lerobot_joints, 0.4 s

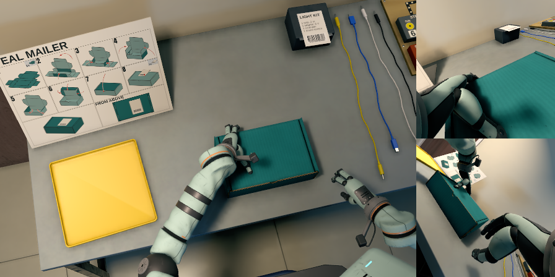R joints 2 61 -41 138 0 -55 80, 357 -195 884, 40 13 -91, 86 29 42, 32, tips 13 16 104, 18 61 106, 3 62 105. L joints 39 20 -36 88 54 -76 78, 521 20 851, -15 -47 -87, -99 1 17, 81, tips 18 32 88, 18 -110 90, 3 -111 91. Torso joints 285. Base. Camera 106 215 2143, 34 -8 -94, -23 -97 0
{"right_j1.pos": 1.5, "right_j2.pos": 61.2, "right_j3.pos": -40.5, "right_j4.pos": 138.3, "right_j5.pos": 0.4, "right_j6.pos": -55.3, "right_j7.pos": 79.6, "right_grip.pos": 40, "right_thumb_x.pos": 12.8, "right_thumb_y.pos": 16.5, "right_thumb_z.pos": 104.4, "right_index_x.pos": 17.6, "right_index_y.pos": 61.0, "right_index_z.pos": 105.7, "right_middle_x.pos": 3.2, "right_middle_y.pos": 62.1, "right_middle_z.pos": 105.3, "left_j1.pos": 39.1, "left_j2.pos": 20.4, "left_j3.pos": -36.1, "left_j4.pos": 87.8, "left_j5.pos": 54.3, "left_j6.pos": -76.3, "left_j7.pos": 78.1, "left_grip.pos": 100, "left_thumb_x.pos": 17.7, "left_thumb_y.pos": 32.3, "left_thumb_z.pos": 88.0, "left_index_x.pos": 17.8, "left_index_y.pos": -110.1, "left_index_z.pos": 89.6, "left_middle_x.pos": 3.0, "left_middle_y.pos": -110.6, "left_middle_z.pos": 90.9, "t1.pos": 285.1, "forward.pos": 0.0, "left.pos": 0.0, "turn_left.pos": 0.0}

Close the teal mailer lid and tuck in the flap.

{"right_j1.pos": -3.7, "right_j2.pos": 55.3, "right_j3.pos": -29.7, "right_j4.pos": 127.6, "right_j5.pos": -20.0, "right_j6.pos": -45.2, "right_j7.pos": 89.4, "right_grip.pos": 35, "right_thumb_x.pos": 12.7, "right_thumb_y.pos": 20.1, "right_thumb_z.pos": 104.3, "right_index_x.pos": 17.6, "right_index_y.pos": 57.3, "right_index_z.pos": 105.5, "right_middle_x.pos": 3.2, "right_middle_y.pos": 59.7, "right_middle_z.pos": 105.2, "left_j1.pos": 38.1, "left_j2.pos": 19.9, "left_j3.pos": -36.7, "left_j4.pos": 87.7, "left_j5.pos": 50.9, "left_j6.pos": -74.1, "left_j7.pos": 78.0, "left_grip.pos": 100, "left_thumb_x.pos": 7.1, "left_thumb_y.pos": 29.2, "left_thumb_z.pos": 90.0, "left_index_x.pos": 17.7, "left_index_y.pos": -110.1, "left_index_z.pos": 89.6, "left_middle_x.pos": 3.0, "left_middle_y.pos": -110.6, "left_middle_z.pos": 91.5, "t1.pos": 285.7, "forward.pos": 0.2, "left.pos": -0.1, "turn_left.pos": 0.0}
